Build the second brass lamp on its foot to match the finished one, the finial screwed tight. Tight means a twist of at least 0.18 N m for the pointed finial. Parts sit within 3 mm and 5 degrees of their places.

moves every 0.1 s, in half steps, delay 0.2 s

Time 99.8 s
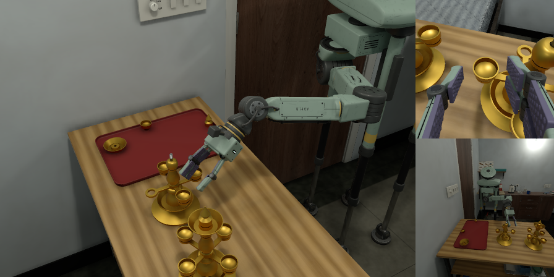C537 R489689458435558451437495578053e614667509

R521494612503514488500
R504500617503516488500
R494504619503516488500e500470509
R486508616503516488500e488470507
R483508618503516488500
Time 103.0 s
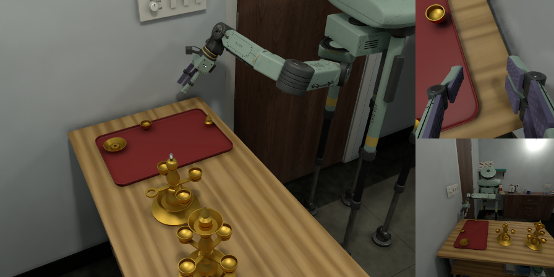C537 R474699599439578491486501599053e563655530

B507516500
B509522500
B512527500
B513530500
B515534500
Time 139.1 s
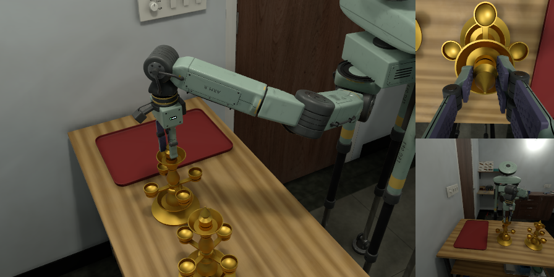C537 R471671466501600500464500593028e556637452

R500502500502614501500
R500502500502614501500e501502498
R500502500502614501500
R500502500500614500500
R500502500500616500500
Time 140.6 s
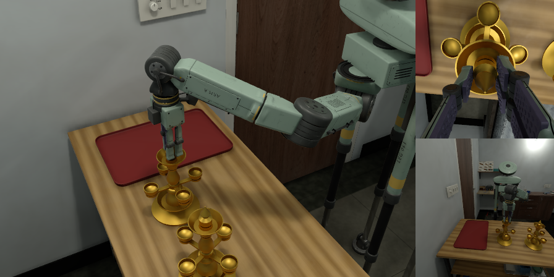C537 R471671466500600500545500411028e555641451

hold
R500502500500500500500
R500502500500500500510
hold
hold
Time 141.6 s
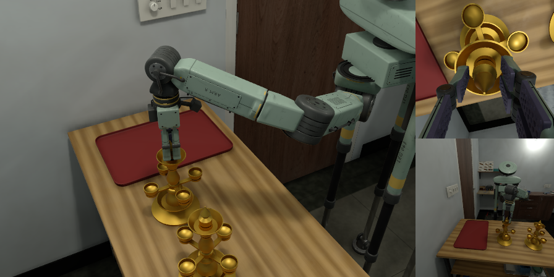C537 R471671466500600500520500402038e556639451

R500498500500382500500
R500498500501384498500
R500500500501384498500
R500500500500380500500
R500500500500380500500
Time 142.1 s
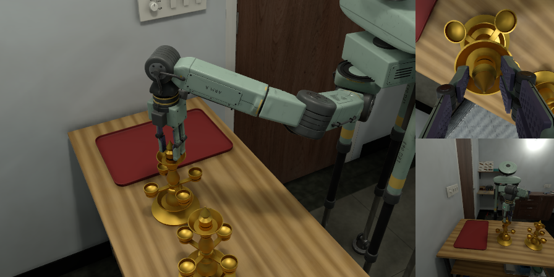C537 R471671466500600500592500462038e557636452

R500500500500382500500
R498500499500382500500
R500500500500382500500
R501498498500382500500
R500498500500382500500
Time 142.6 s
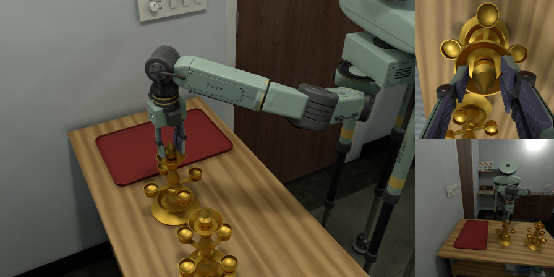C537 R471671466500600500580500560038e558632453

R500500500500382500500e501494503
R500500500501382498500
R500500500501382498500e500502500
R500498500500384500500e501502498
R500500500500382500500
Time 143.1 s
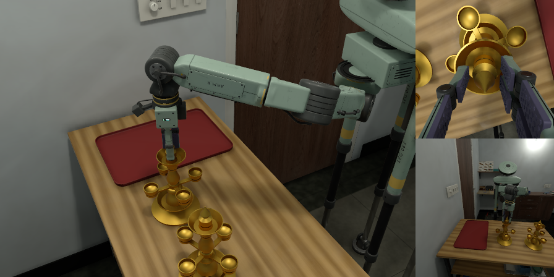C537 R471671466500600501487499599038e559629454

R501500498500384500500e500498500
R500500500500382500500e498502499
R500502500501384498500
R500500500501382498500e498502499
R500498500500382500500
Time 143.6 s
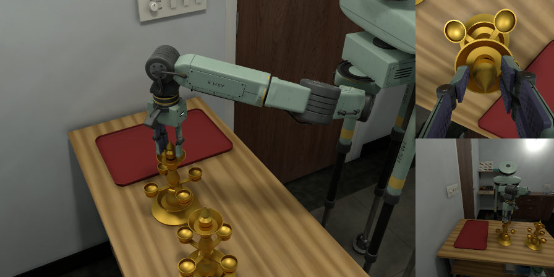C537 R471671466500600501408500539038e559629454

R500500500500380500500e500500500
R500500500500382500500e499506497
R499500502501390498500
R500500500501428498500
R500500500500472500500
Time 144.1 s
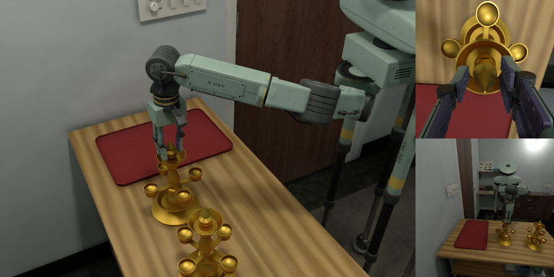C537 R471671466500600501420500440038e559629454

R500500500
hold
hold
R500500500
R500502500500500500478
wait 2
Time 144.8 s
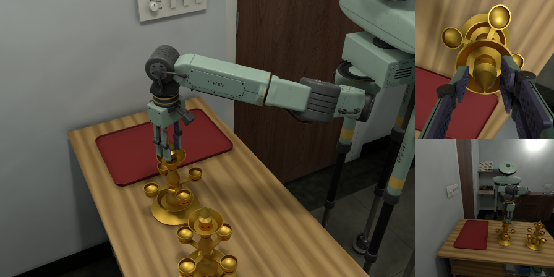C537 R471671466500600501435500424038e559628454

hold
hold
hold
R501500498500508500500
R501500498500546500500
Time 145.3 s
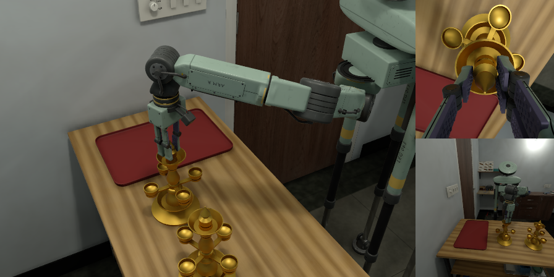C537 R471671466500600501435501424028e559628454

R500500500500588500500
R500500500499614502500
R500500500499618502500
R500500500499616502500
R500500500499616502500
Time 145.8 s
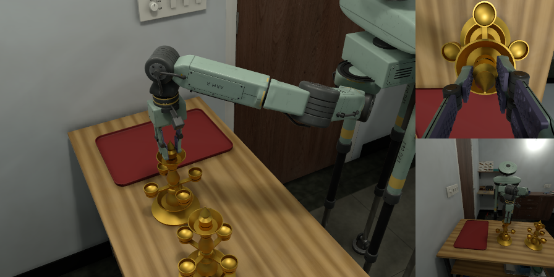C537 R471671466500600501405500467028e558631453

R500500500501618503500
R500500500501618503500
R500500500501620503500
R500500500502618501500
R500500500502616501500
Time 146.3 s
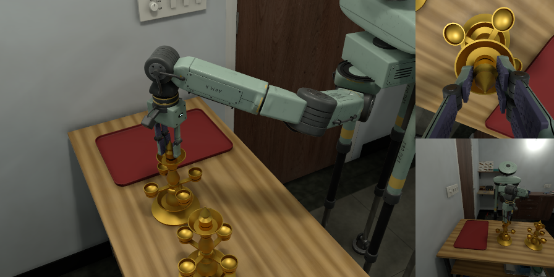C537 R471671466500600500423500564028e557635452

R500500500502616501500
R502500501502618501500
R502500501502618501500
R502500501502618501500
R502500501502618501500e503498499
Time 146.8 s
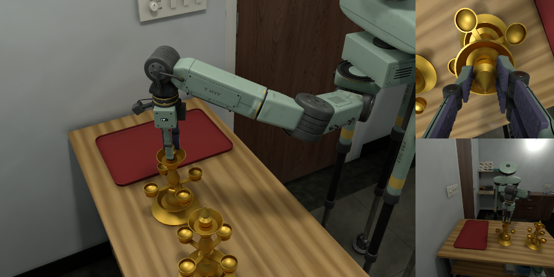C537 R471671466500600500517500599028e556639451

R502500501500620500500
R502500501500616500500
R503500499500616500500
R503500499500620500500e502494501
R503500499500620500500
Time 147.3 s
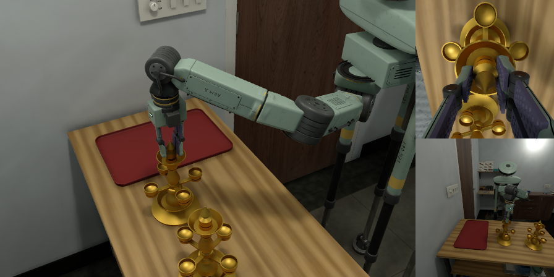C537 R471671466500600500594500535028e555640451

R503500499500618500500
R503500499500616500500
R503500499499618502500
R501500498499618502500e504490500
R501500498500610500500
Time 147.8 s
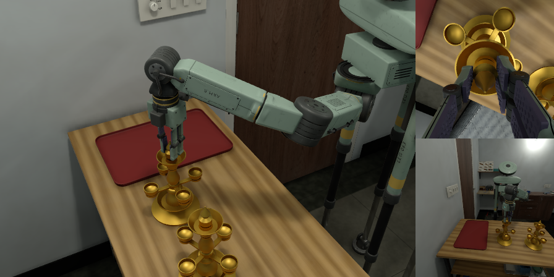C537 R471671466500600501577501436028e555641451

R501500498500570500500
R501500498500528500500e504494500
hold
hold
R501500498500500500511
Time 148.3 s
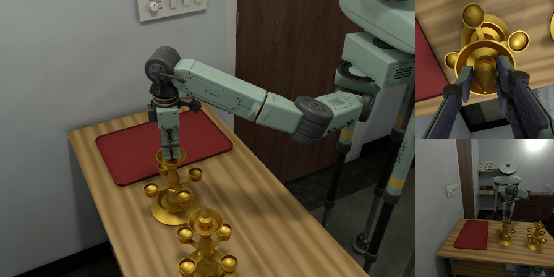C537 R471671466500600501515501401028e555640451

hold
hold
hold
R499500502500492500500
R500500500500454500500
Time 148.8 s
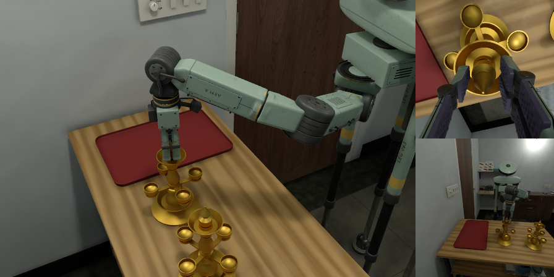C537 R471671466500600501514501401039e556639451

R500500500500410500500
R500500500500386500500
R500500500501382498500
R500500500501382498500
R500500500501384498500
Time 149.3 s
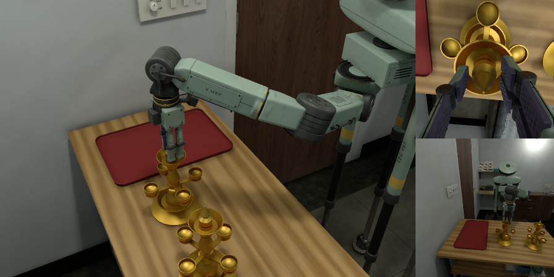C537 R471671466500600501561501421039e556638451

R500498500500382500500
R500500500500384500500
R500500500500384500500
R500500500501382498500
R500500500501384498500
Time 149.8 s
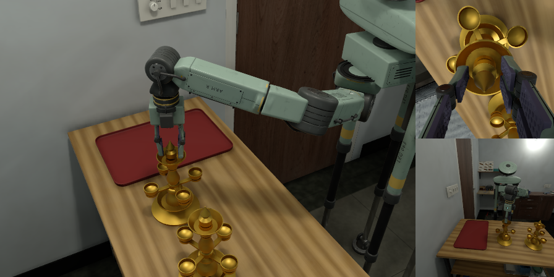C537 R471671466500600501599500513039e558634452

R500500500500384500500
R500500500500380500500
R501500498501384498500e502496501
R500498500501384498500
R500500500500382500500e496504498
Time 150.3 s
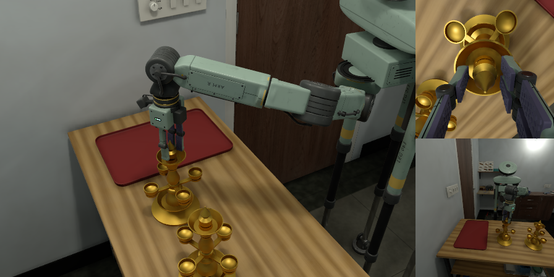C537 R471671466500600501538499592039e559629454

R500500500498382499500e498504499
R500502500500382500500
R500500500501382498500e498502499
R500498500501382498500
R500500500501384498500e501496503
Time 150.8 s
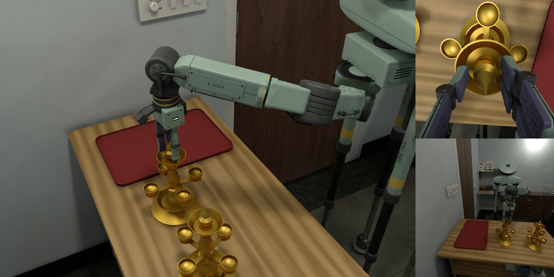C537 R471671466500600501440499580039e559629454

R500500500498382499500e500502500
R500500500500384500500
R500502500500382500500e500498500
R500500500500382500500e499504497
R500500500501392498500
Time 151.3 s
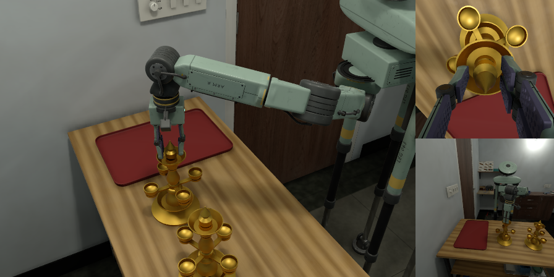C537 R471671466500600501401500488039e559629454

R500500500501430498500
R500498500500472500500
hold
hold
R499500502500502500478
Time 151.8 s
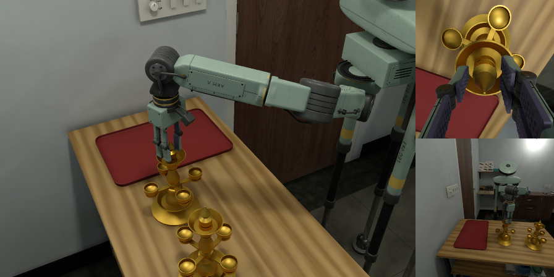C537 R471671466500600501435501424039e559628454

hold
R500500500
hold
hold
hold
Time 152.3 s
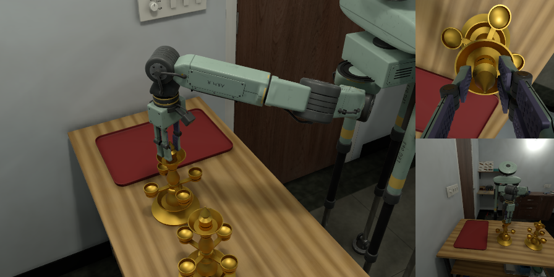C537 R471671466500600501434500425029e559628454

hold
hold
R500502500500506500500
R500502500500546500500
R500502500500590500500
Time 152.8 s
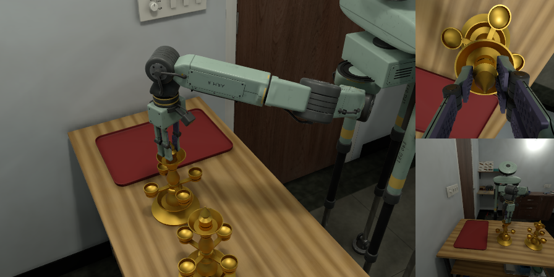C537 R471671466500600501434500425028e559628454

R500502500500614500500
R500502500500616500500
R500502500499616502500
R500502500501618503500
R501502498502618501500
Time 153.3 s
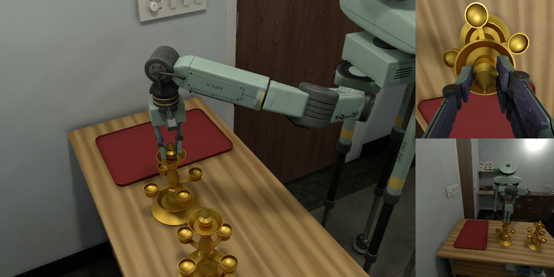C537 R471671466500600501401500487028e558632453

R500502500500618500500
R500502500499618502500
R500502500499618502500
R500502500500618500500
R500502500500620500500
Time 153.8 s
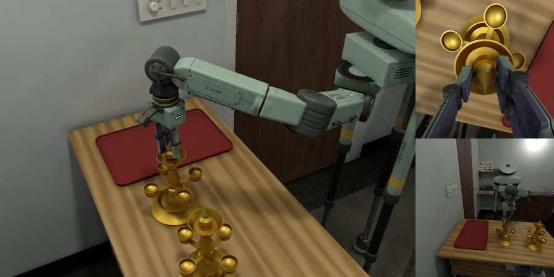C537 R471671466500600500439500579028e557636452

R500502500500618500500
R500502500500618500500
R500502500500618500500
R500502500500618500500e502496501
R500502500502616501500
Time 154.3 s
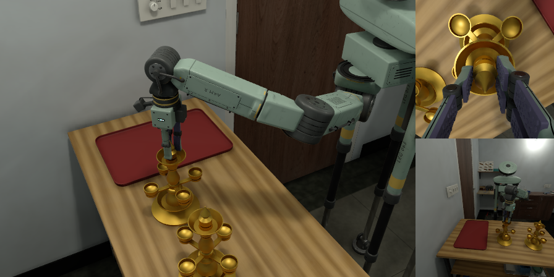C537 R471671466500600500537500593028e555639451

R501502498502616501500
R500502500499620502500
R502502501499620502500e505496498
R502502501499620502500
R502502501500618500500
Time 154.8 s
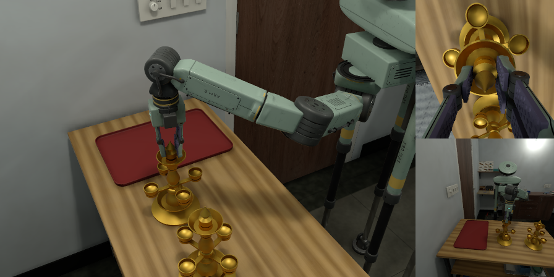C537 R471671466500600501599500515028e555641451

R502502501500616500500
R502502501500618500500
R502502501500618500500e504488502
R503502499500612500500
R503502499500572500500
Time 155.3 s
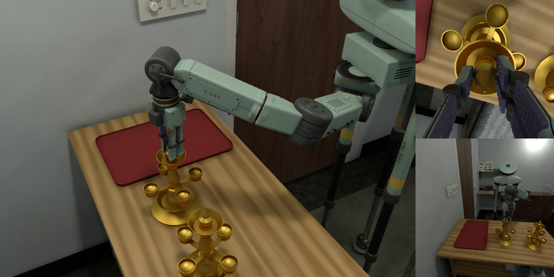C537 R471671466500600501563501422028e555641451

R503502499500528500500
hold
hold
R501502498500500500511
hold
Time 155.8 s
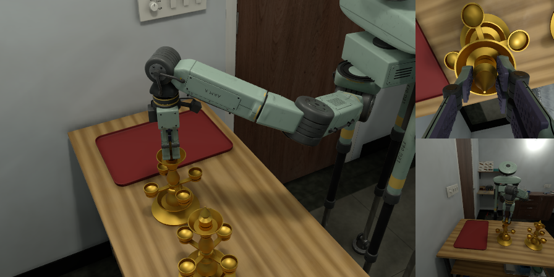C537 R471671466500600501514501401028e556640451

hold
R502500501
R501498503500492500500
R499498502501452498500
R500500500501410498500
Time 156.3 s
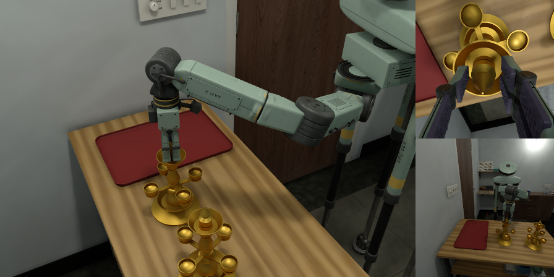C537 R471672466500600501514501401039e556640450

R500500500501386498500
R500500500498382499500
R500500500500382500500
R500500500500382500500
R501500498500382500500e509478504
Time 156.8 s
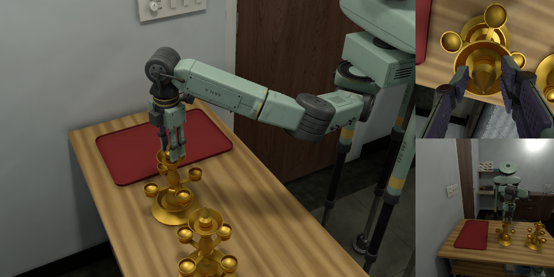C537 R471672466500600501576500435039e556638451

R500498500500382500500
R500500500501380498500
R498500499501382498500
R500500500500382500500
R500498500500382500500
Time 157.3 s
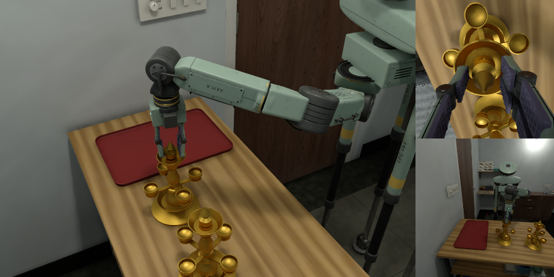C537 R472671466500600500594500534039e558633452

R500498500500384500500
R500500500501384498500e501496503
R500500500500386500500
R500502500500382500500e499504497
R500500500500382500500e499504497
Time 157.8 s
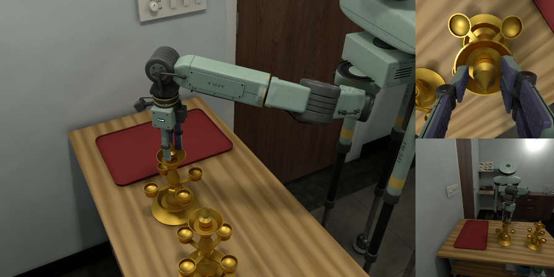C537 R471671466500600501518499598039e559629454

R500502500501384498500
R500500500501384498500e498502499
R500498500500382500500
R500500500500382500500e502496501
R500500500501384498500e498504499
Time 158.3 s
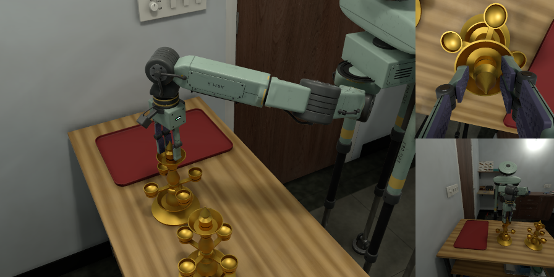C537 R471671466500600501425500566039e559629454

R500500500501382498500
R500500500501382498500e499498502
R500498500498382499500e498504499
R500500500500392500500
R500502500500430500500
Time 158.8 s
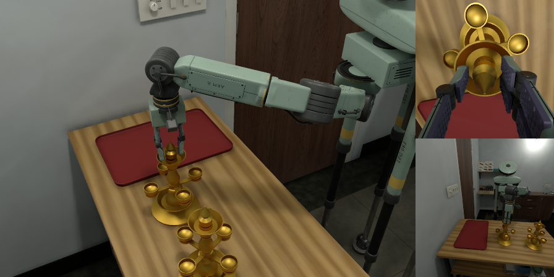C537 R471671466500600501406500467039e559629454

hold
hold
hold
R500500500500500500478
hold
hold
